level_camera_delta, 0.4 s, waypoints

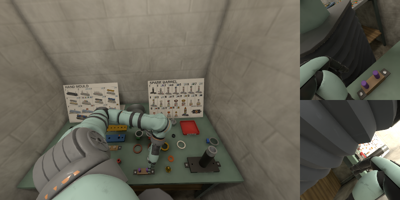R 214 626 -121, -2 93 36, -20 -36 91, 81, tips 13 -10 103, 18 89 104, 3 90 105. L -27 540 206, -22 97 11, 7 -10 99, 61, tips 13 10 103, 13 -89 104, 5 -37 63. Base. Head 45 36. Camera 639, -3 63 78, 100 5 0

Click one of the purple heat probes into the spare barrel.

R500500500t500500500 L448516478487522493501t500500500i500500500m500500500 B500500500 E500500
